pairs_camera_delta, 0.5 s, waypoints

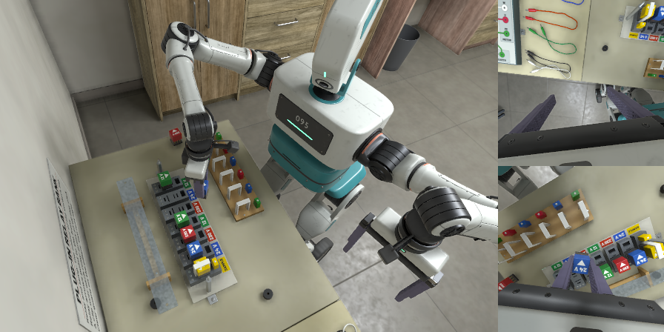R -140 64 974, -9 60 80, -14 78 -60, 34. L 271 224 712, -10 60 80, -67 -63 39, 128. Base. Camera 952, 10 -60 -80

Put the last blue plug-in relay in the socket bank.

R: position x=-100 y=+2 z=+29 rotation rx=+3.4 ry=-21.0 rz=-27.6 grip=-10 | L: position x=+0 y=+0 z=+0 rotation rx=+0.0 ry=+0.1 rz=+0.0 | base forward=+0 left=+0 turn_left=+0.0
